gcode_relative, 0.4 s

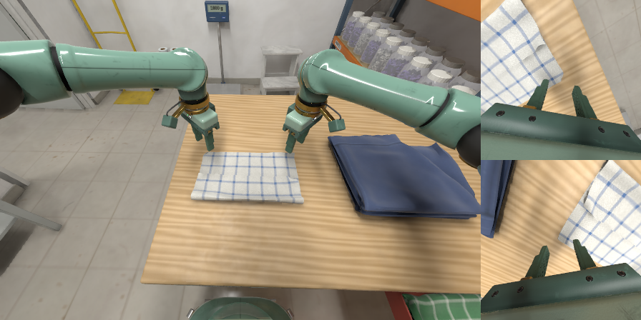R 556 -162 861, 0 1 -100, -68 73 1, 47. L 566 108 860, -1 0 -100, 72 69 -1, 47. Base. Head 0 52. Camera 193 0 1248, 61 0 -79, 0 -100 0

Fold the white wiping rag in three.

T1 G91 G1 X0.1 Y1.8 Z-10.9
T2 G91 G1 X-26.3 Y-21.6 Z-22.5
